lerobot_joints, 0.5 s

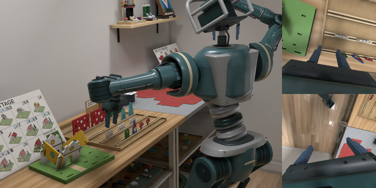R joints 149 59 -112 98 -57 115 -105, 362 -328 1257, 0 -1 -100, 58 82 0, 110. L joints 57 83 -67 125 -108 80 69, 368 370 918, 15 8 -99, 45 -89 0, 48. Torso joints 407. Base. Camera -1171 1097 1510, 84 -48 -26, -51 -86 -3
{"right_j1.pos": 148.9, "right_j2.pos": 59.3, "right_j3.pos": -111.9, "right_j4.pos": 97.6, "right_j5.pos": -57.0, "right_j6.pos": 115.4, "right_j7.pos": -104.8, "right_grip.pos": 100, "left_j1.pos": 56.6, "left_j2.pos": 83.4, "left_j3.pos": -66.9, "left_j4.pos": 124.7, "left_j5.pos": -108.0, "left_j6.pos": 80.3, "left_j7.pos": 69.3, "left_grip.pos": 43, "t1.pos": 406.6, "forward.pos": 0.0, "left.pos": 0.0, "turn_left.pos": 0.0}

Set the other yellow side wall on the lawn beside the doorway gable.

{"right_j1.pos": 148.8, "right_j2.pos": 59.0, "right_j3.pos": -111.9, "right_j4.pos": 97.5, "right_j5.pos": -56.9, "right_j6.pos": 115.2, "right_j7.pos": -104.7, "right_grip.pos": 100, "left_j1.pos": 56.5, "left_j2.pos": 83.4, "left_j3.pos": -67.0, "left_j4.pos": 124.3, "left_j5.pos": -107.9, "left_j6.pos": 80.0, "left_j7.pos": 69.0, "left_grip.pos": 44, "t1.pos": 406.6, "forward.pos": -47.5, "left.pos": -43.0, "turn_left.pos": -0.1}
